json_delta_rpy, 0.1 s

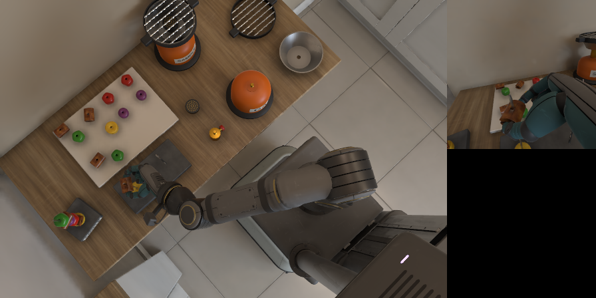R 382 367 148, 38 68 -62, 87 -49 0, 20, tips 14 15 104, 13 57 105, 6 38 53. Base. Camera 182 243 1084, 12 -11 -99, -66 -75 0

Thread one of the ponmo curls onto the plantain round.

{"arm": {"position": {"x": 0.1, "y": 0.1, "z": -17.3}, "grip": 0.06}}
